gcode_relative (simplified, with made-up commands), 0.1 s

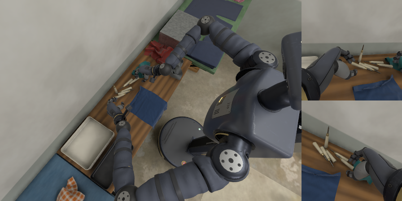R 580 -58 76, 20 21 -96, 98 -7 19, 30, tips 15 24 124, 24 69 125, 6 69 125, -10 40 66, -22 39 60. L 596 160 90, 20 -67 -71, -98 -13 -15, 27, tips 15 -26 125, 24 -68 126, 7 -68 125, -10 -40 66, -22 -40 59. Base. Camera 311 347 876, 14 -35 -92, -85 -52 7

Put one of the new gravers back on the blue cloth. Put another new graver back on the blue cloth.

T1 G91 G1 X5.9 Y-2.1 Z-0.8 A-1.1 B1.4 C-2.2 S30.0
T2 G91 G1 X9.7 Y-1.1 Z-0.4 A-1.9 B1.0 C1.5 S28.2
